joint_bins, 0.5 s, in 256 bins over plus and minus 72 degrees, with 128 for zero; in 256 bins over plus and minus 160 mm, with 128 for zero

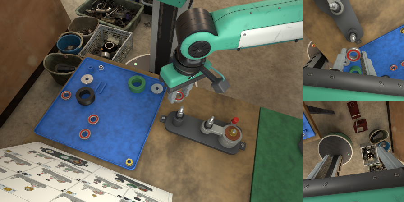R joints 117 76 -84 123 -66 113 -128, 398 -380 1161, 0 0 -100, 0 -100 0, 110. L joints 117 55 -118 120 -79 78 -64, 495 258 987, 1 -1 -100, 83 -56 1, 34. Torso joints 605. Camera 822 317 1472, -48 -20 -85, -44 89 4

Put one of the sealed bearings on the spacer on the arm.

128 128 128 128 128 128 128 255 133 149 123 124 124 135 106 55 128
